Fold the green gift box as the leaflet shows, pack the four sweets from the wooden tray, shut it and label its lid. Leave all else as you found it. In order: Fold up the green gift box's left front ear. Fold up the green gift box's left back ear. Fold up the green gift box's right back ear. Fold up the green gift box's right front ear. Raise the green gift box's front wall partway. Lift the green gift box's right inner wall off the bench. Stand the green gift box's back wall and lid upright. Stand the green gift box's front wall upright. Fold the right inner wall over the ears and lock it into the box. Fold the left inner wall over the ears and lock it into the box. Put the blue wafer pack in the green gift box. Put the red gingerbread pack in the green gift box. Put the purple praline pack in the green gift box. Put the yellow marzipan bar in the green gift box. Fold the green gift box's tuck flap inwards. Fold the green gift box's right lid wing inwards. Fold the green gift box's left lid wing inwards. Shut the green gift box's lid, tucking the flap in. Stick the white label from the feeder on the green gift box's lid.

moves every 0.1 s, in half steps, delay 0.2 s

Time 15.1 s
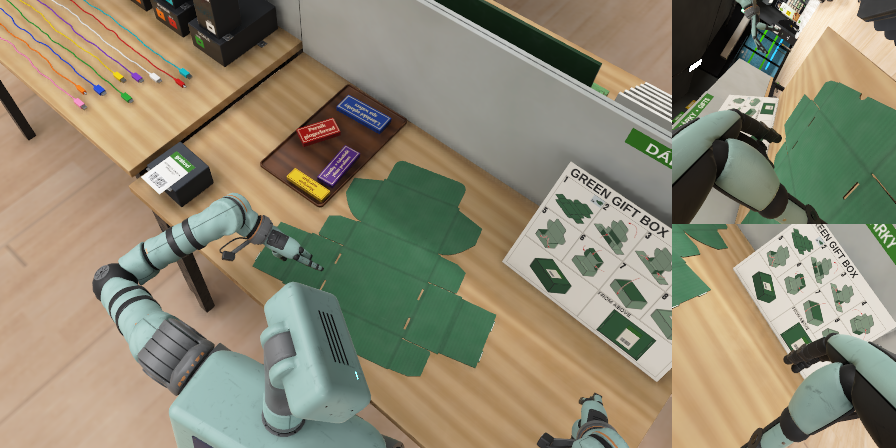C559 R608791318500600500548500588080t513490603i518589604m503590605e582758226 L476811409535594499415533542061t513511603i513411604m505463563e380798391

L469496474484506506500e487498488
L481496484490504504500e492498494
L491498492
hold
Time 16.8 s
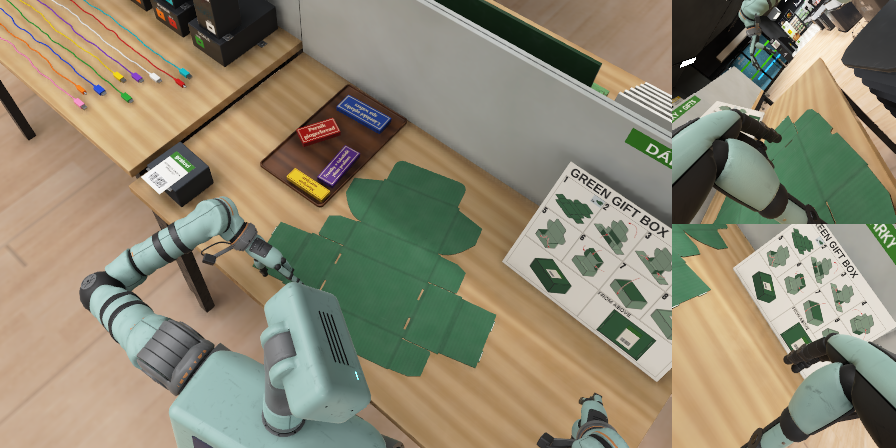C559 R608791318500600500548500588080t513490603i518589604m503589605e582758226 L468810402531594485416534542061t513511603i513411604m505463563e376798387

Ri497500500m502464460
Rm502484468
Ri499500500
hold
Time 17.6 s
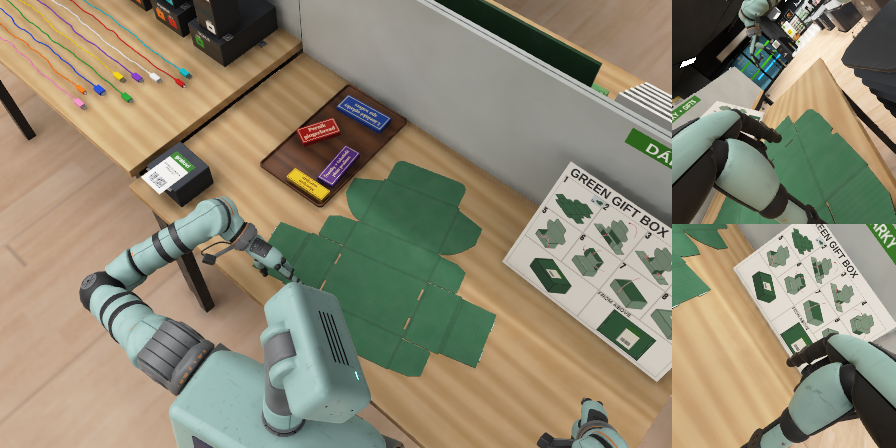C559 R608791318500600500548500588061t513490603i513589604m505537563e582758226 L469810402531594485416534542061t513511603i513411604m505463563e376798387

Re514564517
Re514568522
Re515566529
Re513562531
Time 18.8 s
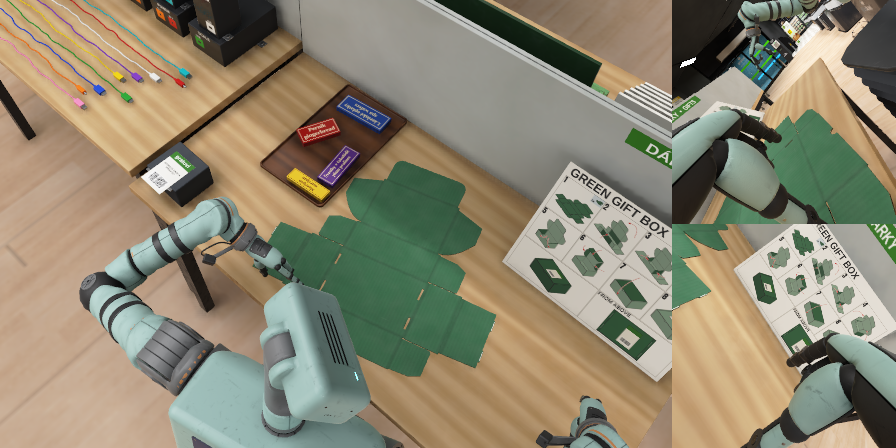C559 R607792321500600500547500588061t513490603i513589604m505537562e589784237 L468811402531594485416534542060t513510603i513411604m505463563e376798387

R464520592503490500500 L499516498t500487487i500512487
R453520586503490500500e538452568 L497516497t501487495i501506500m500500499
R445522580503490500500e534464573 L497514497t499501499i500499499m500500499
R438524575503490500500e529492583 L499514498t499500496i500501496m500500499
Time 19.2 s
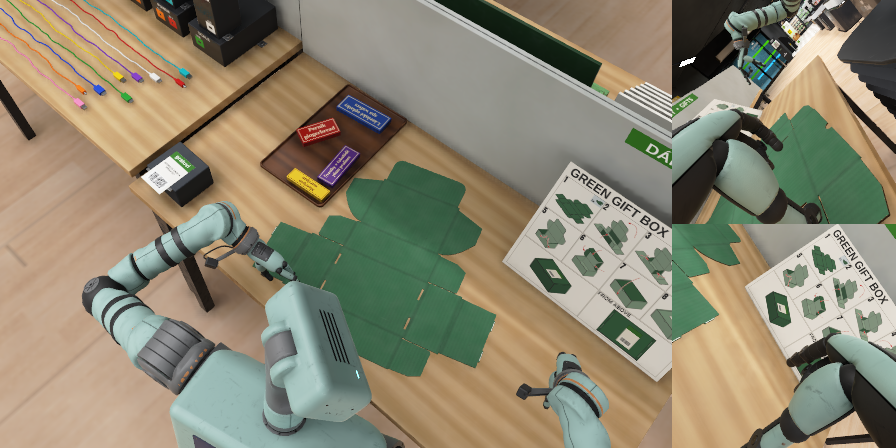C559 R602797343500600499541501591061t513490603i513589604m505537562e600774251 L469815402531594485416534542037t513496599i513428597m505463563e377801386

R431528570503490500500e525528590 L500516500t499498500i500504498
R426526567503488500500e517552596 L499514498t501486498i502513498m500500498
R419528559501488502500e507562600 L497514497t500500497i500500497m500500501
R415526555501488502500 L499512498t500501500i500500499m500500501
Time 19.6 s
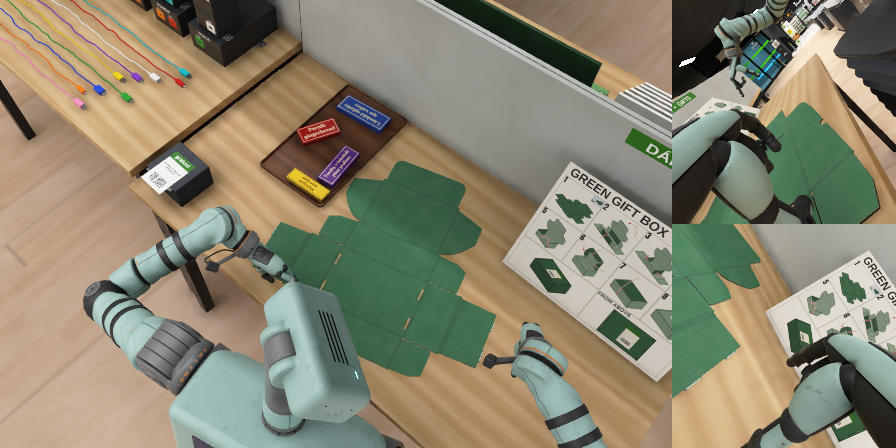C559 R587804361500600499534501594061t513490603i513589604m505537562e607774274 L469820402531594485416534542031t513491595i513432595m505463562e377803384

R413526549503488500500 L499512498t500505497i499495498
R410526543503488500500 L499512498t499503498i499496499
R410526536501488502500 L499512498t499502497
R407528530501490502500e467548581 L499514498i500498499
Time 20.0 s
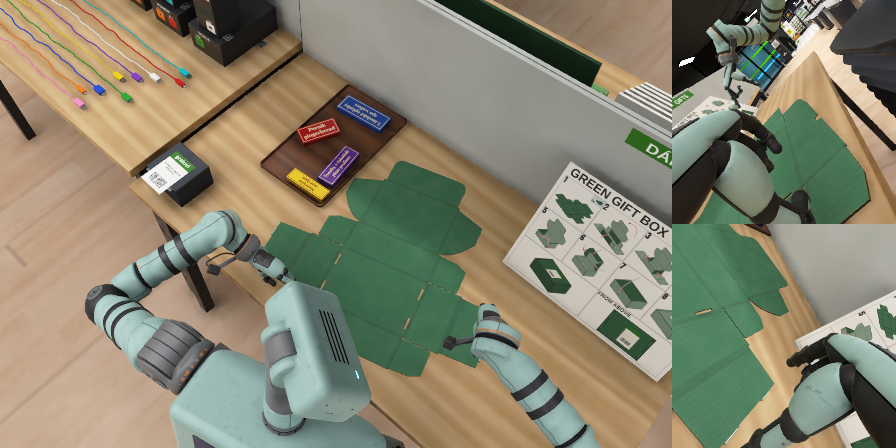C559 R571810372500600499527500596061t513490603i513589604m505537562e607783290 L469823402531594485416534542028t513489594i513433593m505463562e377805383

R406528523501490502500e460548577 L500514497t500501499
R407528517500490500500e460542569 L500512497
R413532509500490500500e458540558 L500512497
R419536504501490502500 L499512498
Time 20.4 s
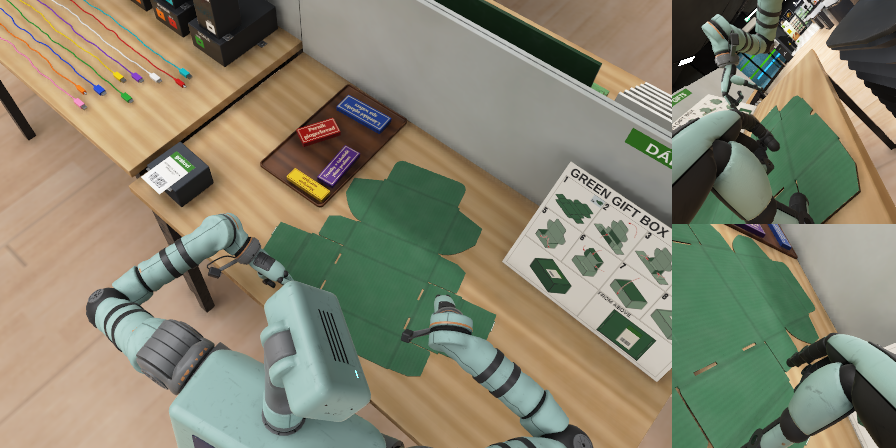C559 R548817380500600500518500598061t513490603i513589604m505537562e598795313 L469827402531594485416534542032t512491591i513430591m505463562e378807381

R424540497501492502500 L499512498
R430542492500494500500 L500512497
R433544489500494500500 L500512497
R437540488501494502500 L500512497
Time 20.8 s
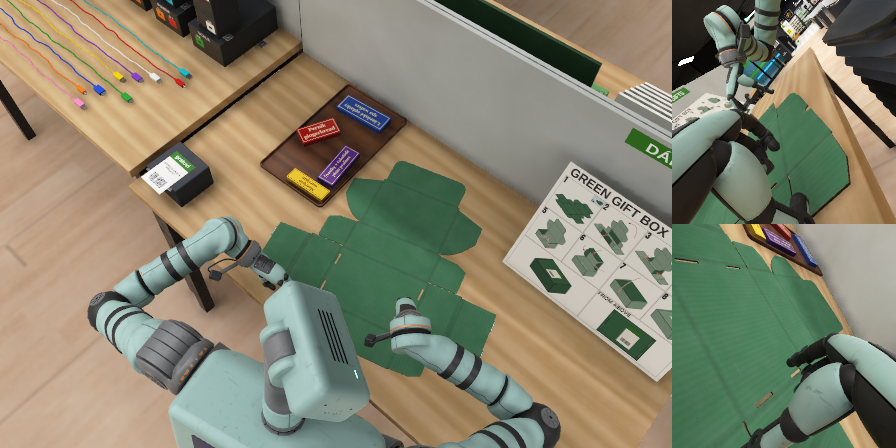C559 R530826381501600500511500599061t513490603i513589604m505537562e588804321 L468830402531594485416534542032t513491591i513430591m505463562e378809380

R461522492501496502500
hold
R500498497
hold
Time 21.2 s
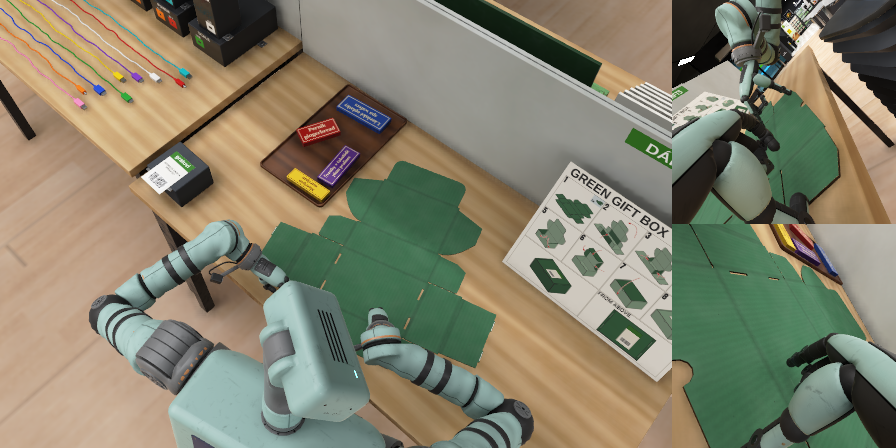C559 R519833379500600500508500600061t513490603i513589604m505537562e582810323 L468833402531594485416534542032t513491591i513430591m505463562e379809379

hold
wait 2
R502494496
L503498497
R503496497
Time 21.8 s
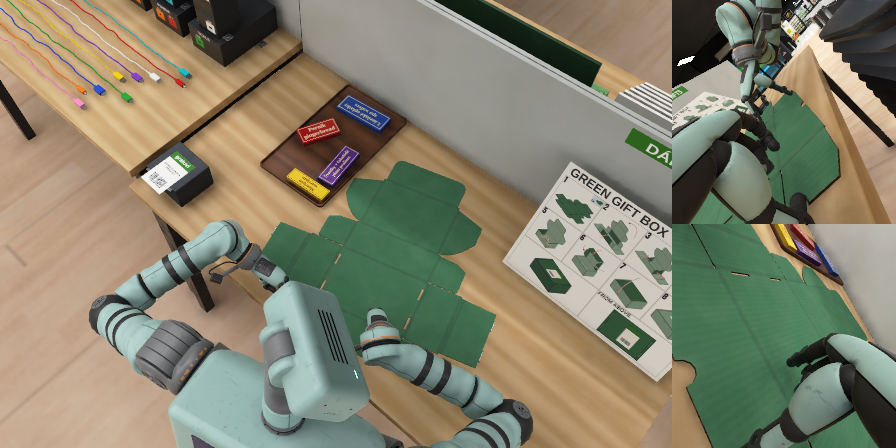C559 R519834379500600500508500600061t513490603i513589604m505537562e582810323 L468833402531594485416534542032t513491591i513430591m505463562e379809379

L500496497
hold
R500504497 L500504497
R504520499 L502522499500502500500
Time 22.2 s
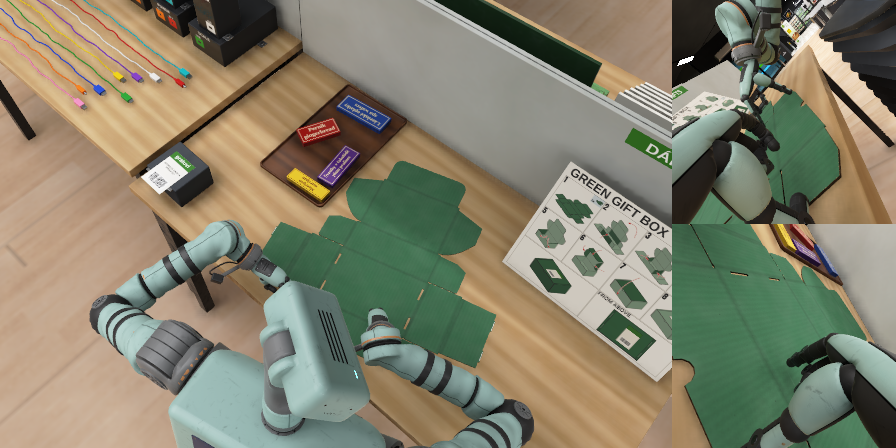C559 R520833379500600500508500600061t513490603i513589604m505537562e582809323 L469833402531594485416534542032t513491591i513430591m505463562e379810379

R506526498 L502528499
R503522497 L502520499
R500516497 L500512500
R502516499
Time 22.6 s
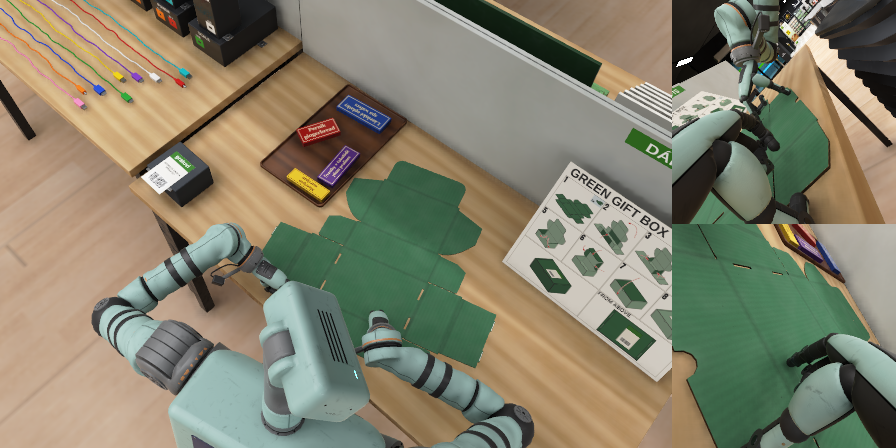C559 R520837379500600500508500600062t513488603i513590604m505537562e582811321 L469837402531594484416535542032t513491591i513430591m505463562e380812378

Rt501502501 L503508500
R503516497
Rt501503501 Lt502502501
Rt501504501i500498501 L506506498
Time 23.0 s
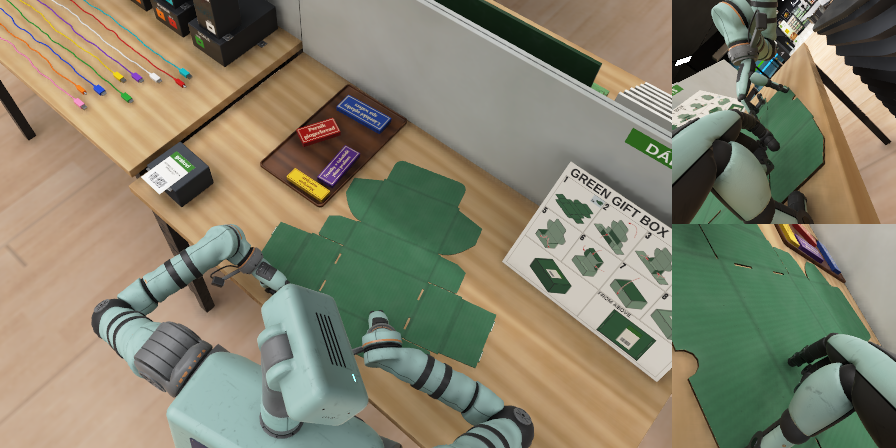C559 R520837379500600500508500600063t512488603i512590603m505537562e582811321 L468838402530594485416534543030t512489591i513430591m505463562e380811378

L512500495t502503501
L518498493
Ri501497501 L521498490t501502500
Rt502504502 L519500491t500501500
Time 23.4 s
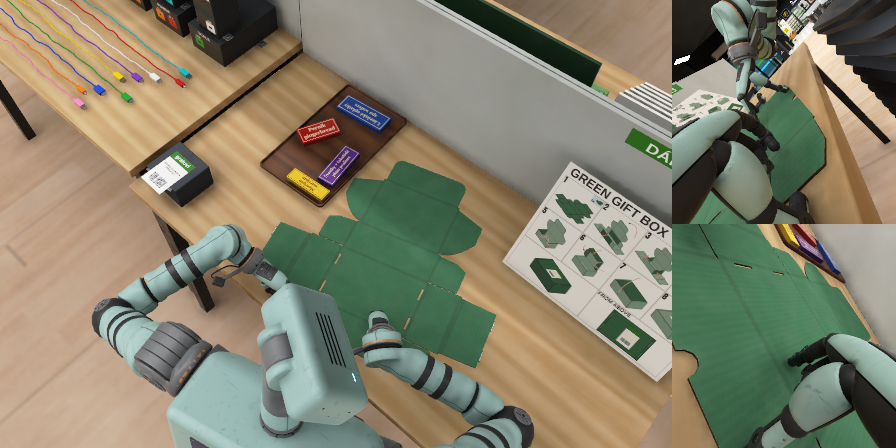C559 R520837379500600501508499600063t512488602i512590603m505537562e582811321 L469837402530594485416533543031t513491591i513430591m505463562e380811379

Rt502505502 L513500494
R503516497497500500500 L509498495e506512495
Rt502506502 L509492495t499498500
Ri501496502 L510486494t499497499
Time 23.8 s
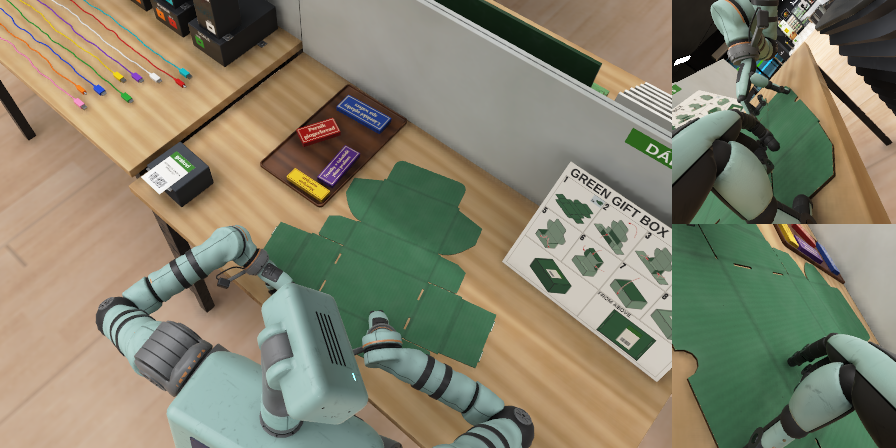C559 R520837379500600501508499600063t512488603i513590603m505537562e583811320 L472837401530594485416533543034t514494591i513430591m505463562e382812380

Rt501507502 L512478492t499496499
Rt502507502 L513470491t499494498
R500516497t503508502 L518466490t498494498
R500516497 L525462486t498493498
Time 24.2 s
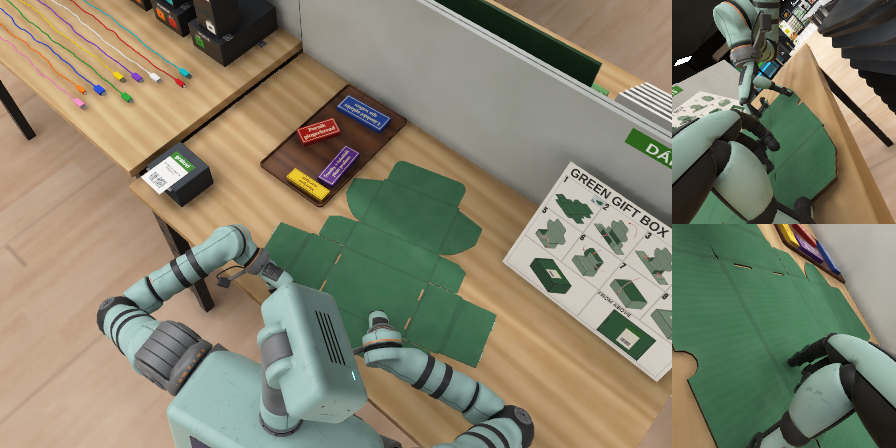C559 R520837379500600501508499600063t512487602i512590603m505537562e583811320 L472835401530594485416534542036t514495592i513430591m505463562e382812380

Rt504509503i503496502 L531460484t498493498
Rt506509503 L541462480t498492498
Rt506509503i504495502 L550466475t498493498
Rt507510503i505495502 L556478473
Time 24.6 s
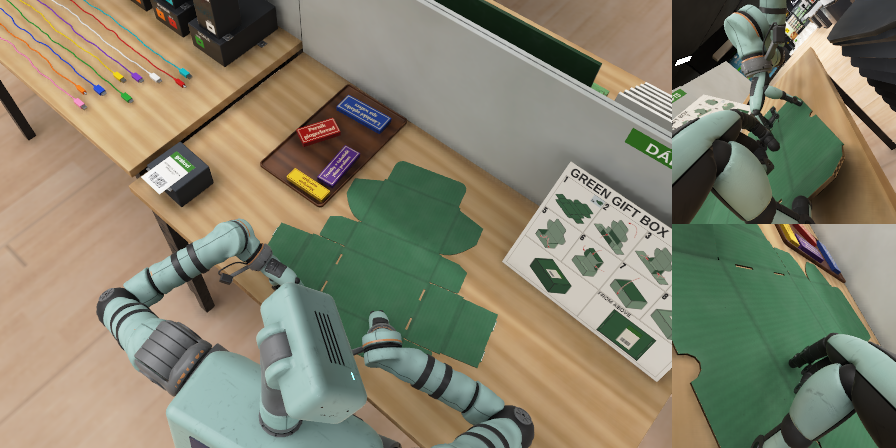C559 R520837379501600500508500600063t510488602i511590603m505537562e583811320 L476825399530594486416533542033t513493591i513430591m505463562e384808386

Ri505495502 L556494473
Rt507510503 L554510474e545532506
L557524474t500504501e551542498
Rt506510503i503493502 L557534472t500506501
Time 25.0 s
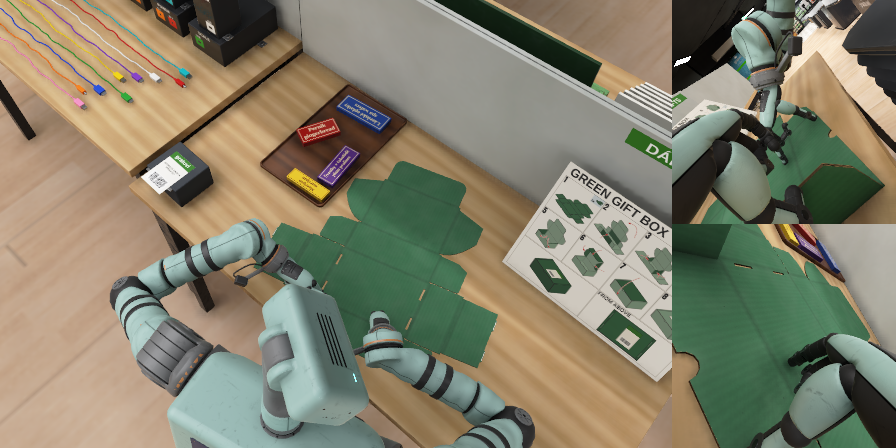C559 R521837379500600500508500600063t512488603i513590603m505537562e583811321 L486820393530594485416533542025t512484589i513430591m505463562e389809391

Rt506511503 L553536473t501505501
L543542476t501505501
L529546485t501504500
Rt506512503i503493502 L516538491
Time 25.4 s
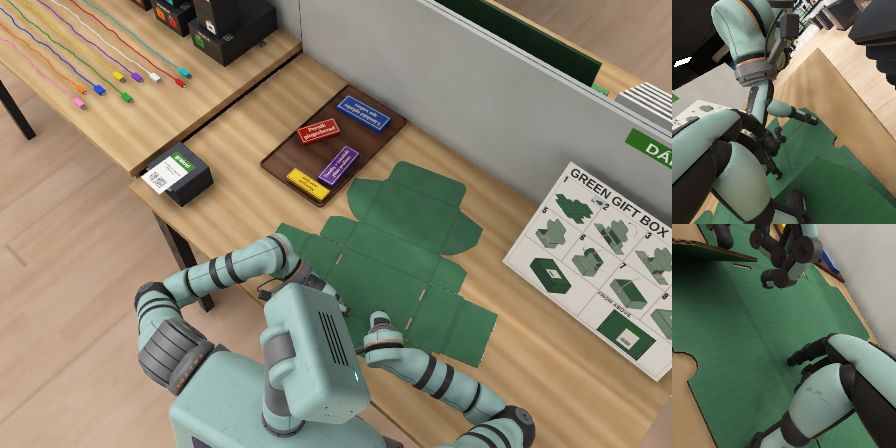C559 R521837379500600500508499600063t512488603i513590603m505537562e583811321 L499829387530594485416534543030t512489590i513430591m505463562e402819389

Ri503492503 L506518495
Ri503490503
Rt507513504i503488504
Ri503486504 Lt502501500
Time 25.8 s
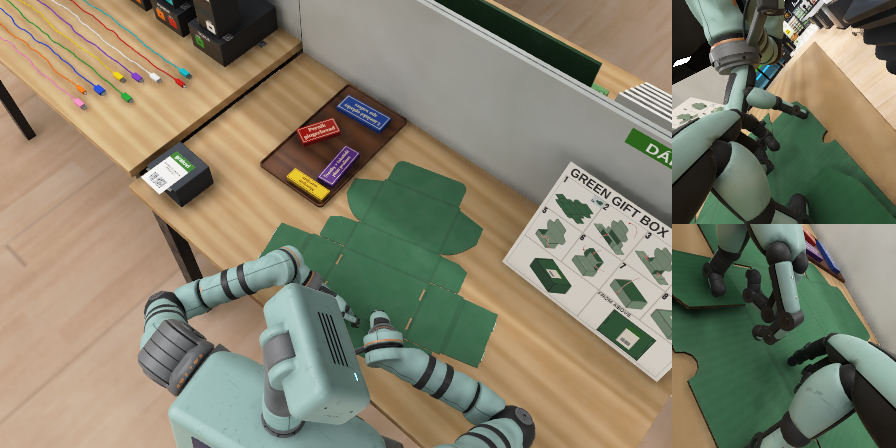C559 R521837379500600500508500600063t512488603i513590603m505537562e583811321 L502835385530594485416534543032t512491591i513430591m505463562e403821387

Ri503485504
Ri503484504
hold
Lt502501500
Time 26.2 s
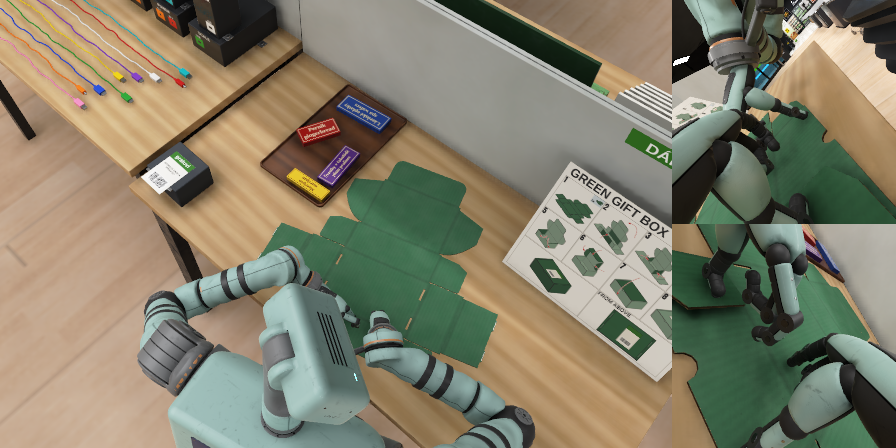C559 R521837379500600501508499600061t513489603i513589604m505537562e583811321 L502835386530594485416533543032t512491591i513430591m505463562e404821387

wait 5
L500498500
L494482502
L482464507t502500500
L469454516e476476512
L460456521
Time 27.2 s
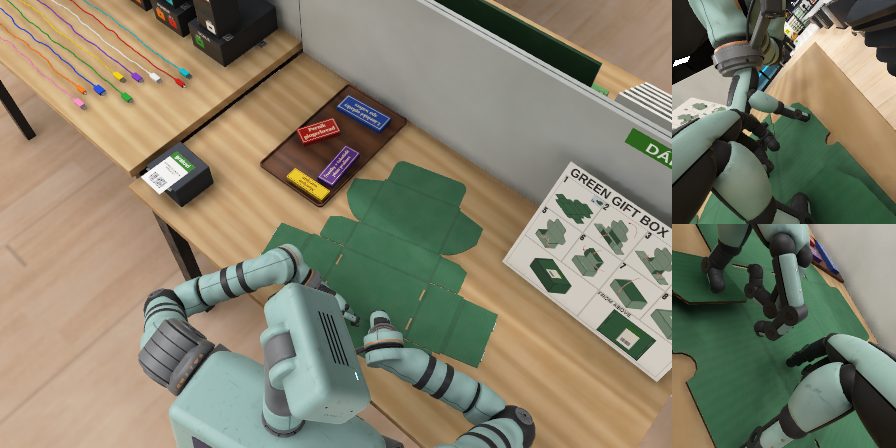C559 R521837379500600501508499600061t514489603i513588604m505537562e583811321 L501831386530594485416534543032t514492591i513430591m505463562e402819389

Rt505513503 L453466522
L450476525t499500500
L452482523t498500500
L460488518
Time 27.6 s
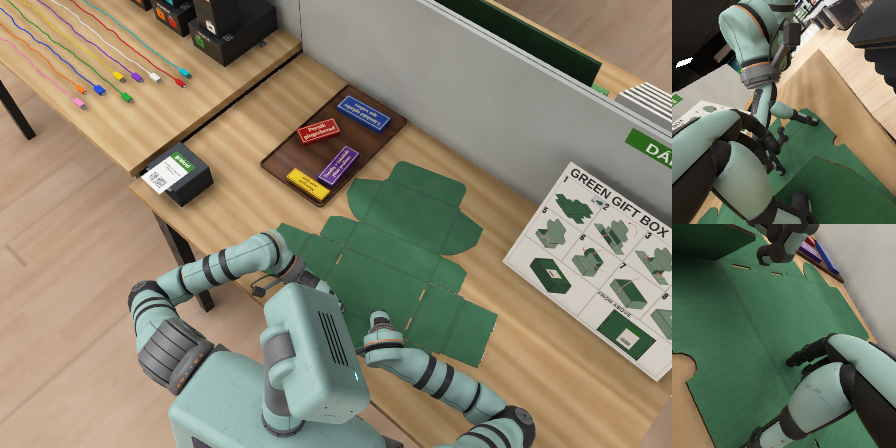C559 R521837379500600501508499600061t513489603i513588604m505537562e583811321 L492824390531594485416534542032t514491591i513430591m505463562e396814390

hold
Rt505513503 L497498503
Ri502486503
hold
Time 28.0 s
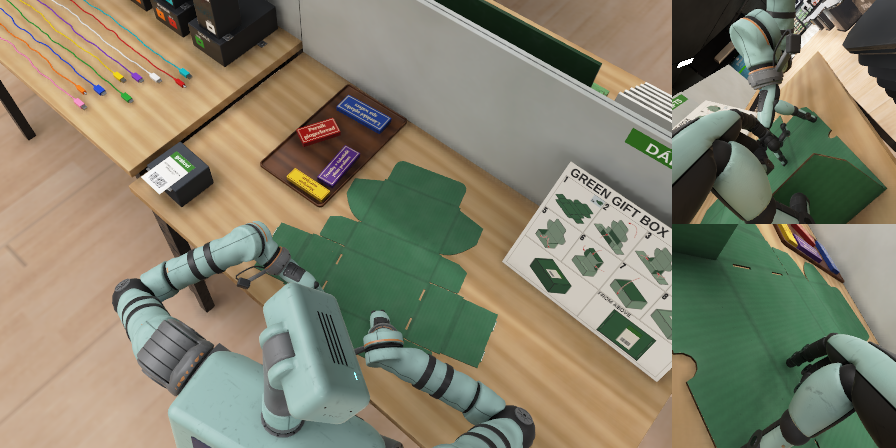C559 R521836379500600501508499600061t513489603i513588604m505537562e583811321 L486822394531594485416534542032t513491591i513430591m505463562e389810389

Rt504513504
hold
L498500501
L500502503
Rt504514503
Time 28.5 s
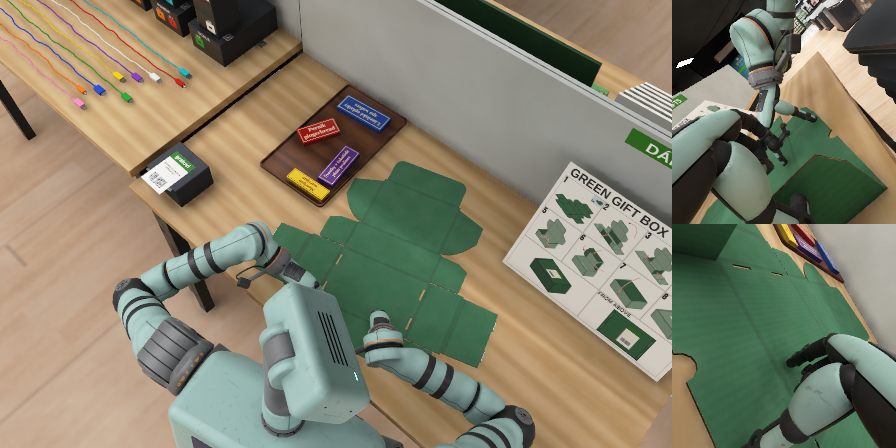C559 R521836379500600501508499600061t513489603i513588604m505537562e583811321 L486822394531594485416534542032t513491591i513430591m505463562e389810389

L500498500
hold
hold
hold
hold
